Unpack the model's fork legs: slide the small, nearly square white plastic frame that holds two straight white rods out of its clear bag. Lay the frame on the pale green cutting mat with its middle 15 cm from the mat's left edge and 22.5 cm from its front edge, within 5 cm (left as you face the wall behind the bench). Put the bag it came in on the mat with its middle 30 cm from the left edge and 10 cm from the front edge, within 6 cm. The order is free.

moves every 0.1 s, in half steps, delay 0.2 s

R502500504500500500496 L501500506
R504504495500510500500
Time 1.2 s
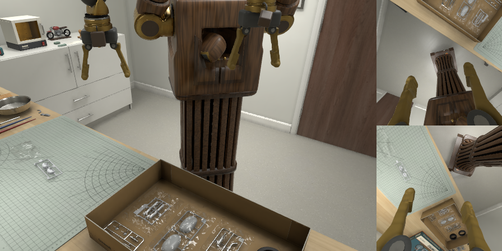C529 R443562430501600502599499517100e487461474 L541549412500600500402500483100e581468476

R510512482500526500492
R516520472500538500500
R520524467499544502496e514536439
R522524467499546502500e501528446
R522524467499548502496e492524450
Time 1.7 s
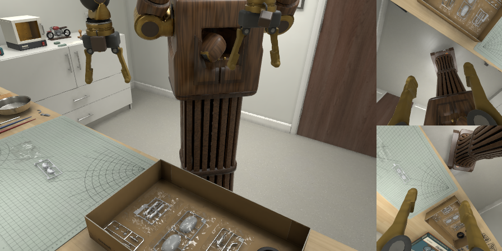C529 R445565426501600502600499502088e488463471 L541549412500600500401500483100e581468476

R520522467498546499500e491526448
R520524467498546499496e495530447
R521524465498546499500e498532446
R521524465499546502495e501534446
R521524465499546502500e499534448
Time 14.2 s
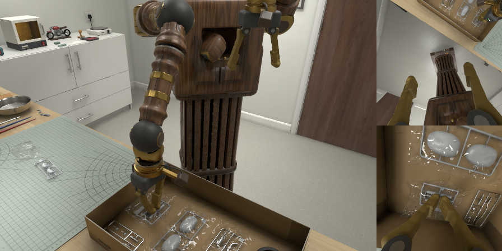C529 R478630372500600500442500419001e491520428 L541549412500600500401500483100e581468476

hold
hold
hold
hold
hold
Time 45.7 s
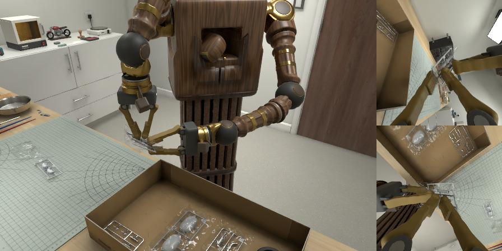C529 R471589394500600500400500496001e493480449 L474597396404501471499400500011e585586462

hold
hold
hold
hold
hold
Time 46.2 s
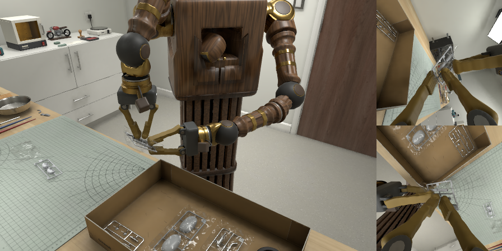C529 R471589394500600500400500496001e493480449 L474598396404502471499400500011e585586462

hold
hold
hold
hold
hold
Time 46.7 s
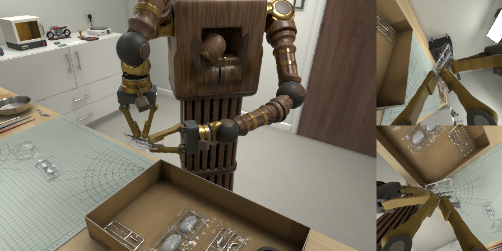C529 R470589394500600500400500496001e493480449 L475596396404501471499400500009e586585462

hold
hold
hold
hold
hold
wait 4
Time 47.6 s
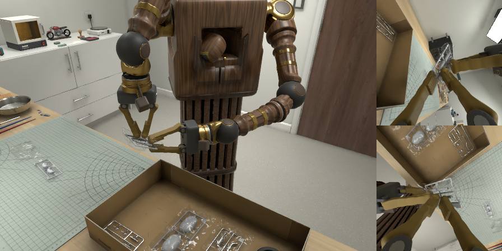C529 R470588394500600500400500496001e493480449 L475596396404501471499400500009e586585462

hold
hold
hold
hold
hold
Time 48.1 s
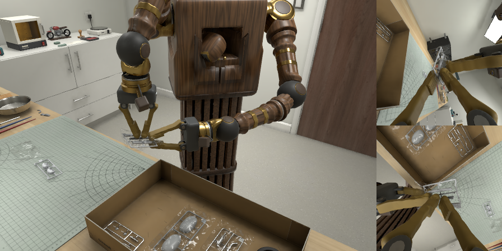C529 R470589395499600500400499497001e493480449 L475593396404499472500400501006e586585461

hold
hold
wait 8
L499504502501500498496
hold
L500504503501500498497
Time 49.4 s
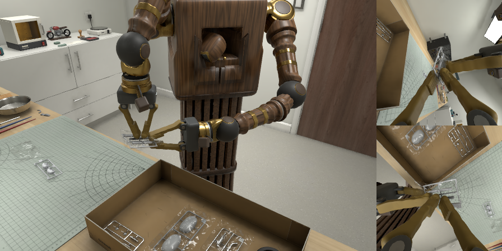C529 R470589395499600500400499497001e493480449 L475593396404499472501400500006e586585461

L499504504
L497504503500498497510
L497504503
L500502503500500497493
hold
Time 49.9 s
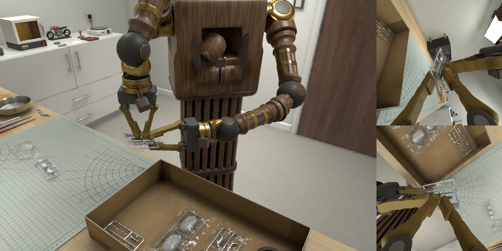C529 R471589395500600500400500497001e493480449 L474594396404499472501400500015e586585461

hold
hold
hold
hold
R495494503498502499511
R487490503498500499529
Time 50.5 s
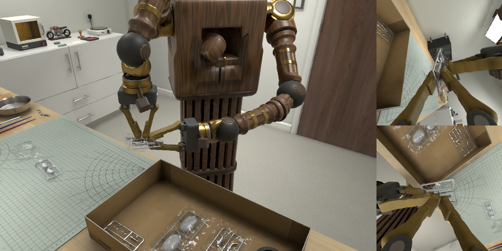C529 R471589395500600500400500496001e493480449 L474594396404500472500400500007e586585461

R480480496500488500500 L499498504500498500497
R477474494500474500518
R482476493500462500500
R488486498500458500504
R494494501500456500500
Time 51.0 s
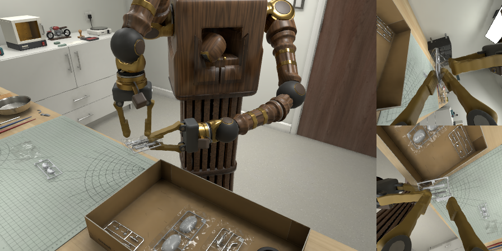C529 R468586394500600500401500488034e491479449 L474594396404500471500400500005e586585461

R497496500500454500504 L502496504
R497496500500454500500
R496496502500454500504
R497496503498454499500
R499496502498454499504
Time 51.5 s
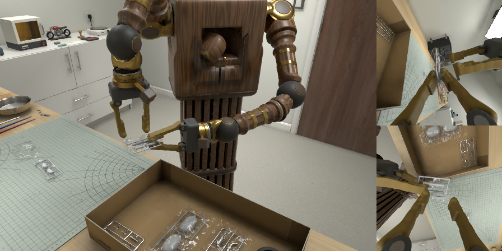C529 R466585393500600501411500455045e486477449 L474594396404500471500400500005e586585461

R499496502500454500500
R497498500499454502504
R497498500499454502500
R496498502500454500504
R497496503500454500500
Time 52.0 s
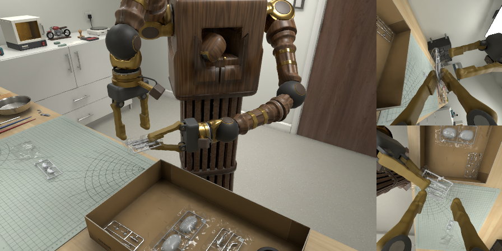C529 R466584393500600500432500427054e481475449 L475594396404500471500400500005e586585461

R499496502500454500505
R497496500500456500500
R497496500500456500504
R496496502500454500500
R496498502500454500504e473522473
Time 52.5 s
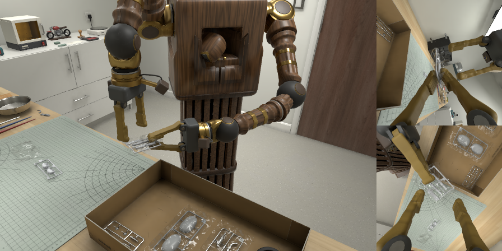C529 R466584392500600500461500408066e476474449 L475594396404500471500400500005e586585461

R499498502500454500500
R497498500498454499504
R497496500498454499500
R497496503500454500504
R497496503500456500500
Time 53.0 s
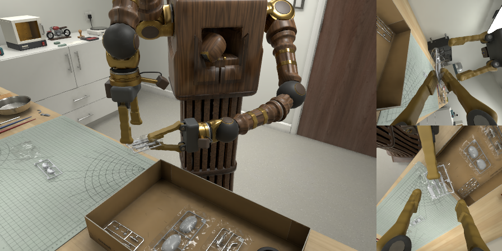C529 R465584391500600500496500400076e470473449 L474594396404500471500400500005e586585461

R499496502500454500504
R497496500500454500500
R497496500500454500504
R497496500500454500500
R499498502500458500500
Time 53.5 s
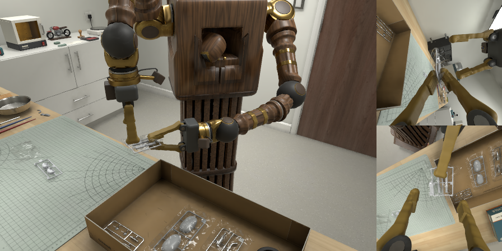C529 R465583391500600500531500405086e465473449 L474594396404500471500400500005e586585461

R497498503499470502500
hold
hold
hold
hold
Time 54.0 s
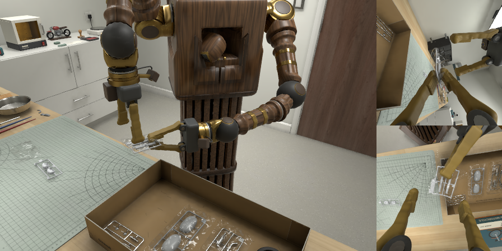C529 R464583391500600500552500415088e461473449 L474594396404500471500400500005e586585461

R500520500500496500500
R501542498500492500500
R501558496500490500500
R501556496500492500497
R500548500
R500538503498498499473
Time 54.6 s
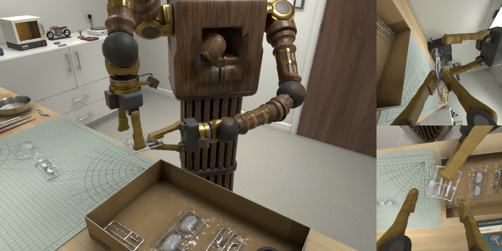C529 R465589390500600500555500417088e461477446 L474594396404500471500400500005e586585461

R499528504
R500522503
hold
R496506507
R496500507500500500494
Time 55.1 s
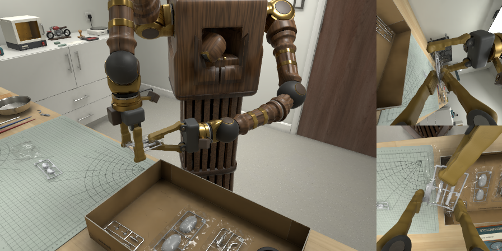C529 R465598389500600500557499418064e461482441 L475594396404500471500400500005e586585461

R498500506
hold
hold
hold
hold
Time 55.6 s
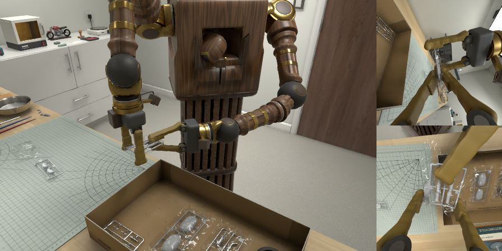C529 R466598388501600499557499418064e461482440 L474595396404500471500400500005e586585461

hold
hold
hold
hold
R498502519
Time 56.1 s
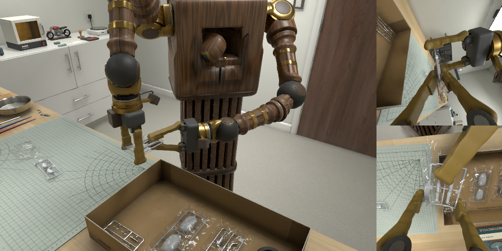C529 R465598388501600499557499418064e461482440 L474595397404500471500400500005e586585461

R502502523
R505500525
R510502526
R511502530
R512502533
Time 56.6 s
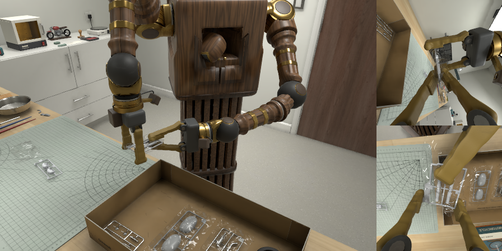C529 R466598388500600498557498418064e462482441 L475595397404500472500400500005e586585461

R511502537504498501500
R503502537
R503504534
hold
hold
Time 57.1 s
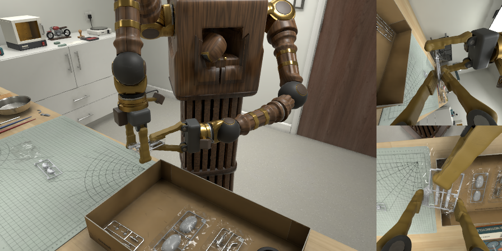C529 R468598389500600497558498418064e464481441 L475595396404500471500400500005e587585462

hold
hold
hold
hold
hold
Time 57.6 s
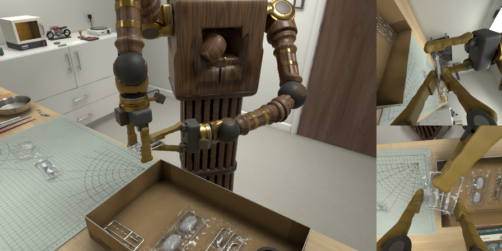C529 R469598390500600498558498419064e464481441 L475595397404500472500400500005e587585461

hold
hold
hold
hold
hold
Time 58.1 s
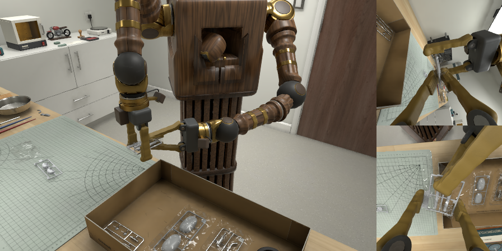C529 R469598391500600499558499418063e464481442 L474595397404500472500400500005e586585461

hold
L501494498
hold
L501494498496498499500
R504500514 L501494498487498497500
R506500515 L501494498478498495500
R507500516 L501494498472498493500
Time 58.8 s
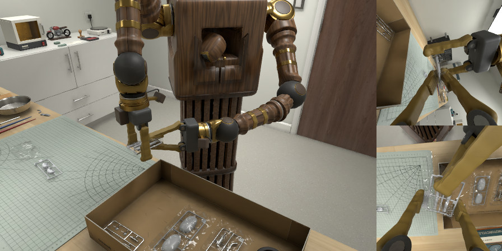C529 R469598391500600499557499418062e464481442 L474595397404500472500400500005e586585461

R506500518 L499494502475500492500
R506498518 L497494503482500493500
R507498516 L497494500
R508498512502500501496
R507498514500500500509
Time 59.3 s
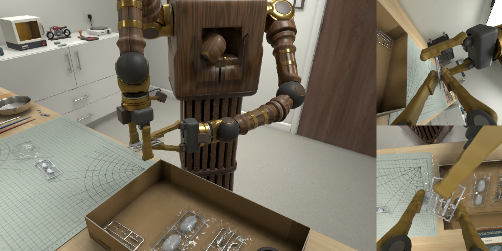C529 R470598393500600499557499418060e465481442 L475594397404500472495401516005e586586462

R507498514500500500490
R505500519
R506500518503500500500
R495506535507502501497
hold
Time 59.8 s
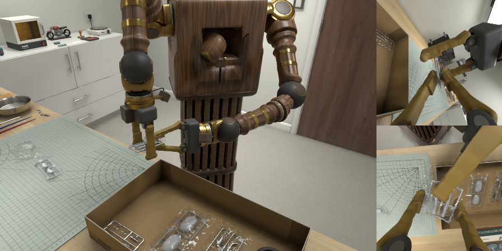C529 R473598391501600497558497418062e466480442 L476595395404501471494401516005e586585462

L486488514
R503500505
hold
L501496498
hold
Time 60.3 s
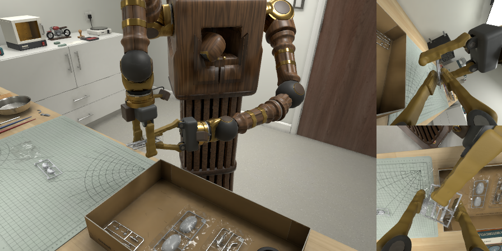C529 R472598394500600499557499418060e467480442 L474594397404500472495402517005e586585462

hold
hold
L501496498500498500500
hold
hold
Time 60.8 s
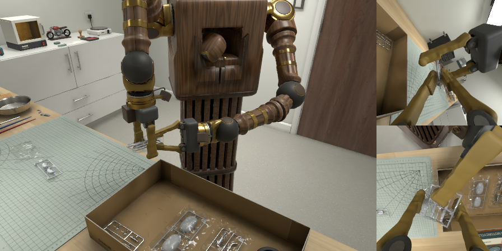C529 R472599394500600500557499418060e467480442 L474595396404500472495402517005e585585462

hold
R496500505500500500512
R492498504500500500514
R481498495 L502494501504498501500
R469500485 L502496504510500503500
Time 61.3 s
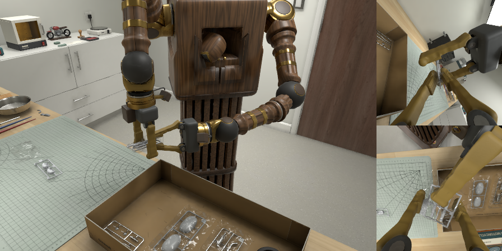C529 R472598394500600500557499418063e467480442 L474594396404500472495401516005e585586462

R458504476 L502496504516500506500
R450506472500502500500 L500498503521500507500
R452508471 L500498503521500507500
R456510472500502500492 L500496503522500505500
R470508480 L502496504522500505500
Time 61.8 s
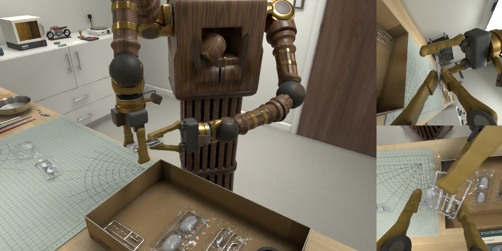C529 R466599390501600500557499418074e462482441 L474594396404500471498400508005e586585461

R485504493499502502460 L502496504521500507500
R496500502499500502460 L502498504516500506500
R500498503499500502467 L499496504513500503500
R502498504 L499496504509500502500
R503498505
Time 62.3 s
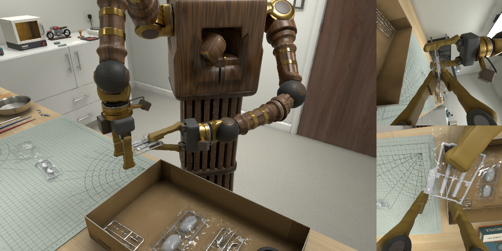C529 R460601386500600500556500417038e458486438 L475594396404500472503400492005e586584461

Le480504502
hold
hold
hold
hold
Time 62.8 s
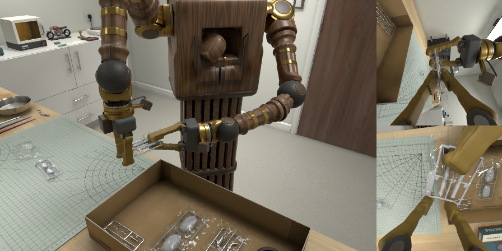C529 R460601386500600500556500417023e459485438 L474594396404500472504401488005e586585461

hold
hold
L502498504
hold
hold
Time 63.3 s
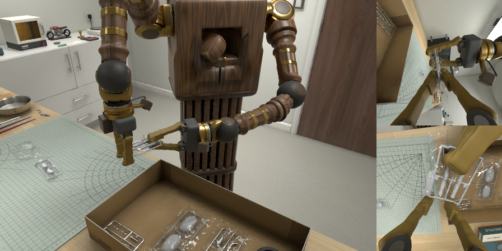C529 R460601386500600500556500417023e459485438 L474594396404500472504401488005e586585461

hold
hold
hold
hold
hold
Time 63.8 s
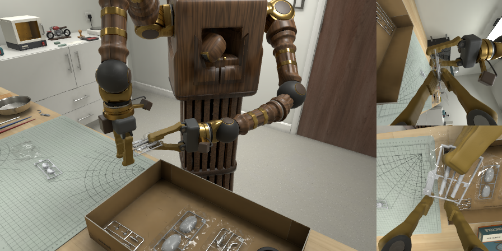C529 R460601386500600500556500417023e459485438 L475594396404500472504401488005e586585461

hold
hold
hold
hold
hold
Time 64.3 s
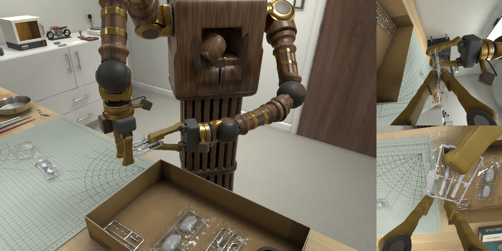C529 R460601386500600500556500417023e459485438 L475594396404500472504401488005e586585461

hold
hold
hold
hold
hold
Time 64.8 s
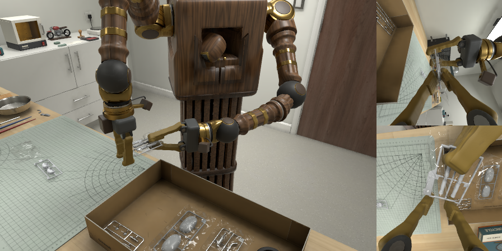C529 R460601386500600500556500417023e459485438 L475594396404500472504401488005e586585461

hold
hold
hold
hold
hold
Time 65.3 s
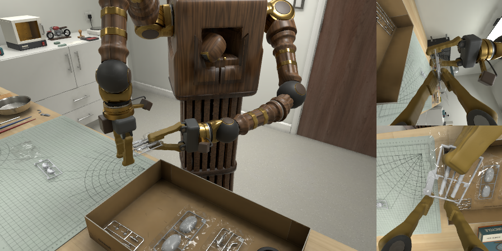C529 R460601386500600500556500417023e459485438 L475594396404500472504401488005e586585461

hold
hold
hold
hold
hold
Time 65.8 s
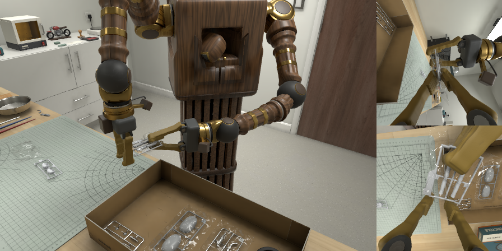C529 R460601386500600500556500417023e459485438 L475594396404500472504401488005e586585461

hold
hold
hold
hold
hold
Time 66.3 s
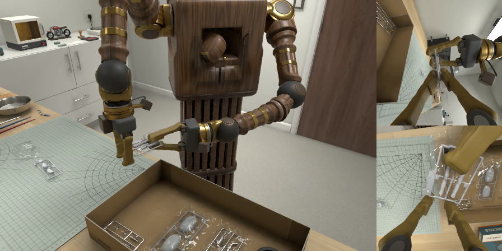C529 R460601386500600500556500417023e459485438 L475594396404500472504401488005e586585461

hold
hold
hold
hold
hold
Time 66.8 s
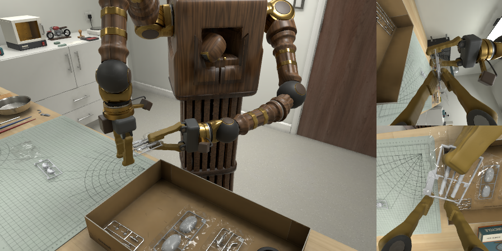C529 R460601386500600500556500417023e459485438 L475594396404500472504401488005e586585461

hold
hold
hold
hold
hold
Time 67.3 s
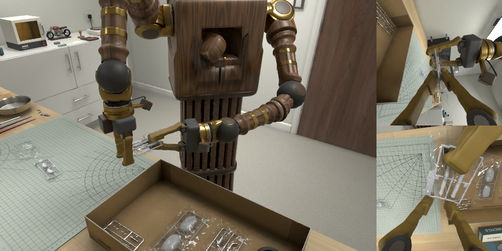C529 R460601386500600500556500417023e459485438 L475594396404500472504401488005e586585461

hold
hold
hold
hold
hold
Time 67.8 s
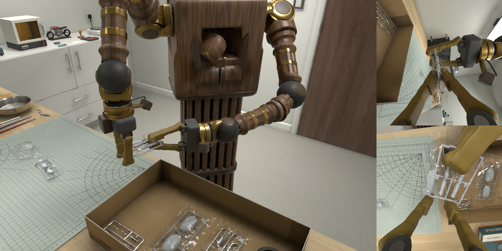C529 R460601386500600500556500417023e459485438 L475594396404500472504401488005e586585461

hold
hold
hold
hold
hold
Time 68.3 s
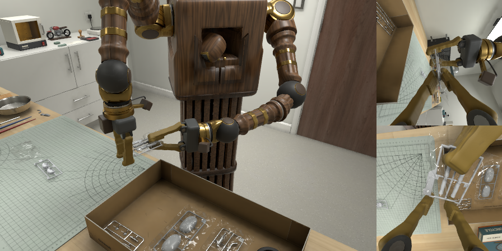C529 R460601386500600500556500417023e459485438 L475594396404500472504401488005e586585461

hold
hold
hold
hold
hold
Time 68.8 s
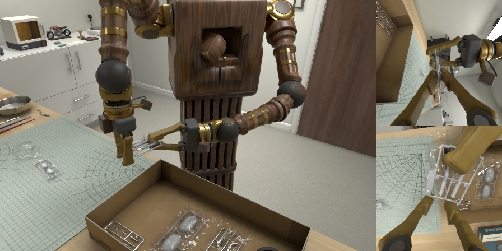C529 R460601386500600500556500417023e459485438 L475594396404500472504401488005e586585461

hold
hold
hold
hold
hold
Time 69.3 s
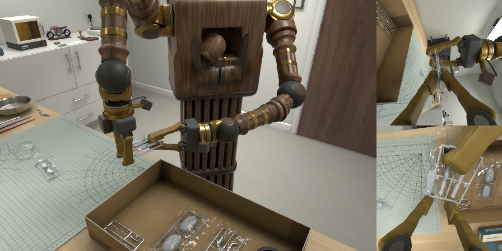C529 R460601386500600500556500417023e459485438 L475594396404500472504401488005e586585461

hold
hold
hold
hold
hold
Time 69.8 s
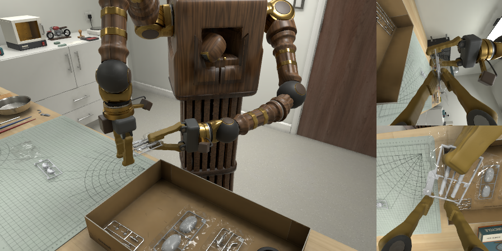C529 R460601386500600500556500417023e459485438 L475594396404500472504401488005e586585461

hold
hold
hold
hold
hold
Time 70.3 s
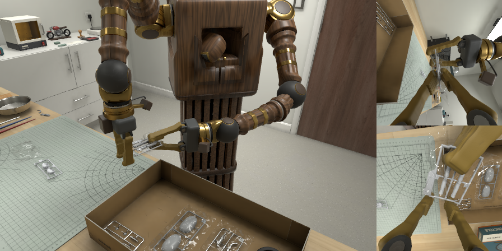C529 R460601386500600500556500417023e459485438 L475594396404500472504401488005e586585461

hold
hold
hold
hold
hold
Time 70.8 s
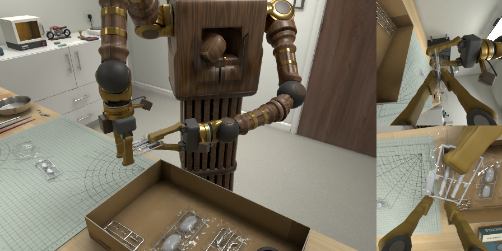C529 R460601386500600500556500417023e459485438 L475594396404500472504401488005e586585461

hold
hold
hold
hold
hold
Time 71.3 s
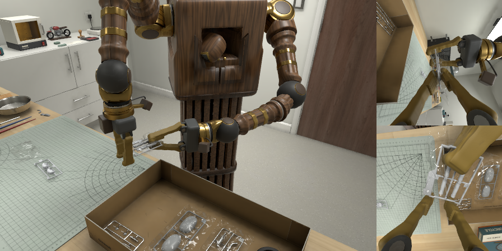C529 R460601386500600500556500417023e459485438 L475594396404500472504401488005e586585461

hold
hold
hold
hold
hold
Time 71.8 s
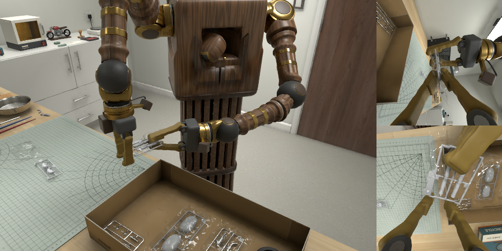C529 R460601386500600500556500417023e459485438 L475594396404500472504401488005e586585461

hold
hold
hold
hold
hold
